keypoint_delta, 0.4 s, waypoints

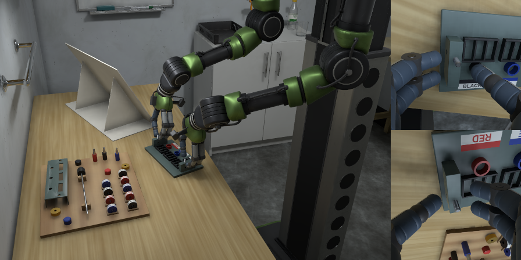R -119 660 1214, -10 95 -31, 57 -20 -80, 29, tips 0 -24 145, 12 23 146, -12 23 146. L -17 659 1057, -17 98 14, -52 -21 83, 30, tips 0 24 146, 12 -23 146, -12 -23 146. Base. Camera 710, 0 47 88, 100 -1 0

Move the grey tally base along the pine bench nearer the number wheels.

R500517500502500496497502503t500502500i500499500m500499500 L500517500502501496497500503t500498500i500501501m500501501 B500500500
